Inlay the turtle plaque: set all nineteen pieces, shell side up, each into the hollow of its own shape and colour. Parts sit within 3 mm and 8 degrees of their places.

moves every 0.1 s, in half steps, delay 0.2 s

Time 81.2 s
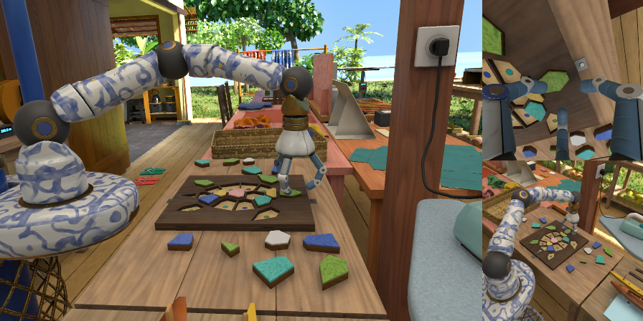C517 R527577441498600500551501414053t500466635i531518636m470517635e455498471

R509498366500444500500e529512408
R508500364500442500500e525520404
R508502364500442500500e518524397
R509504366500444497500e514530389
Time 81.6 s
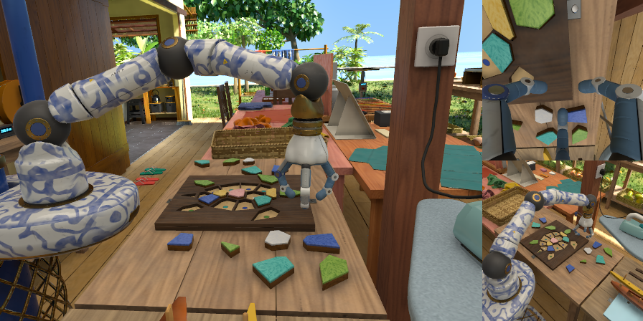C517 R529575418498600500575502434052t500466635i530517635m470517635e461498454

R507506370500446497500e508538387
R506512385499452498500e501544394
R506516408499460498500e496548408
R504518442499474498500
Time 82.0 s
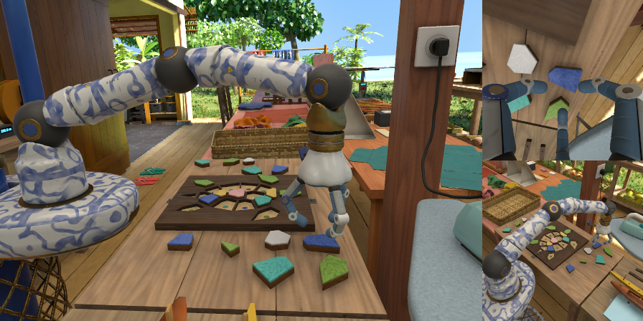C517 R532576386498600500597502475052t500466635i530517635m470517635e465505430

R503518470500488497500
R501512492
R500508497
hold
